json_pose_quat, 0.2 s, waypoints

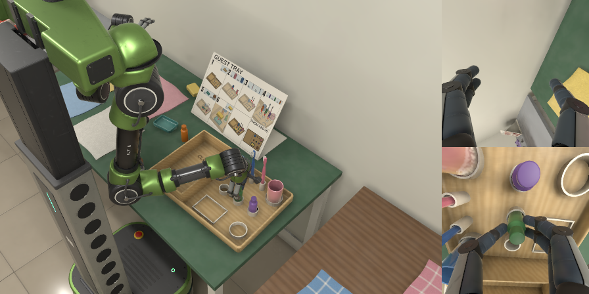R 364 -328 68, -3 0 -100, -96 -26 2, 24, tips 0 -21 146, 12 21 147, -12 19 147. L 628 537 236, 85 34 -40, -42 -3 -91, 118, tips 0 68 146, 12 -67 147, -12 -67 147. Base. Camera -362 -972 1312, 49 49 -72, 72 -70 0
{"right": {"position": [0.364, -0.328, 0.068], "rotation": [0.008, 0.795, -0.607, -0.010], "gripper": 0.024, "thumb": [0.000, -0.021, 0.146], "index": [0.012, 0.021, 0.147], "middle": [-0.012, 0.019, 0.147]}, "left": {"position": [0.628, 0.537, 0.236], "rotation": [0.470, -0.661, 0.515, -0.278], "gripper": 0.118, "thumb": [0.000, 0.068, 0.146], "index": [0.012, -0.067, 0.147], "middle": [-0.012, -0.067, 0.147]}, "base": [0.000, 0.000, 0.000]}

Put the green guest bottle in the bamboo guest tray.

{"right": {"gripper": 0.030, "thumb": [0.000, -0.025, 0.146], "index": [0.012, 0.024, 0.147], "middle": [-0.012, 0.023, 0.147]}}
